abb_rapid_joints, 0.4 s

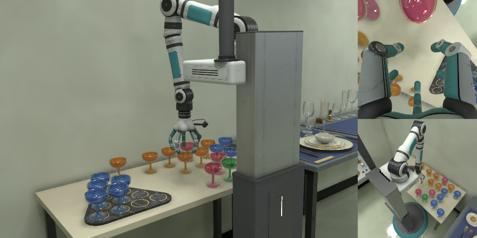R joints -16 62 129 -2 -12 -58, 341 83 920, 0 1 -100, 24 97 1, 100, tips 0 -58 146, 55 -18 146, 34 47 146, -34 47 146, -55 -18 146. Torso joints 980. Base. Camera -978 1059 1398, 80 -57 -20, -59 -81 -3
MoveAbsJ [-15.9,62.3,129.0,-2.4,-11.7,-58.0], vmax, fine, tool0;
g_MoveTo 99.9;
Set_thumb [0.0,-58.0,146.3];
Set_index [55.0,-17.7,146.3];
Set_middle [33.9,46.9,146.1];
Set_ring [-33.8,47.0,146.1];
Set_little [-55.1,-18.0,146.1];
Set_torso [979.6];
Set_base [0.0,0.0,0.0];

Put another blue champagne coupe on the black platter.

MoveAbsJ [4.7,64.6,132.6,-0.6,-17.5,-80.4], vmax, fine, tool0;
g_MoveTo 100.3;
Set_thumb [0.0,-57.9,146.3];
Set_index [55.4,-17.8,146.3];
Set_middle [34.1,47.3,146.2];
Set_ring [-33.9,47.4,146.1];
Set_little [-55.4,-18.2,146.2];
Set_base [-0.1,-0.1,0.0];
